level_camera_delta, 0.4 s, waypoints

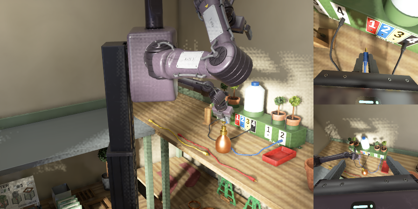R 298 136 1235, 42 50 76, 84 11 -54, 110. L 386 681 1700, 36 83 43, 76 1 -65, 12. Base. Camera 758, -1 32 95, 100 4 0

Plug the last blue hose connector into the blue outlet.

R500500500500500500500 L548520510499532500488
